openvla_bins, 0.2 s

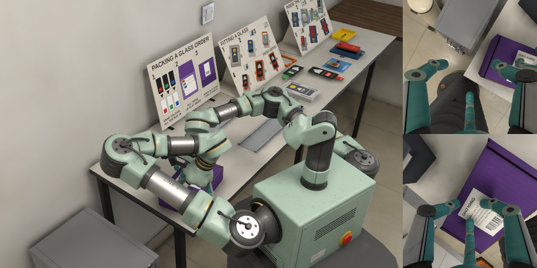R -61 135 1573, -21 71 67, 86 46 -23, 44, tips 0 -30 147, 26 15 147, -26 15 146. L -49 195 1393, -38 71 60, -34 -71 62, 90, tips 0 52 146, 46 -27 146, -46 -26 147. Base. Camera 1134, 0 -80 -60

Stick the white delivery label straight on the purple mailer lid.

145 136 122 128 128 128 78 128 128 128 127 128 127 128 128 128 128 128 127 128 128 128 162 128 128 128 128 128 128 128 128 128 128 128 128
